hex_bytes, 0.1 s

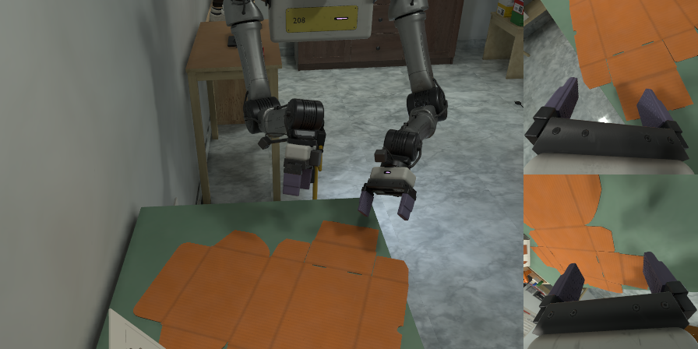R 60 658 999, -13 91 -39, 30 41 86, 94. L 257 691 935, -35 60 -72, -72 33 61, 94. Base. Camera 783, -2 53 85, 100 4 0

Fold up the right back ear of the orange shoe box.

8027FA800800800800000800800800800800800000886800800
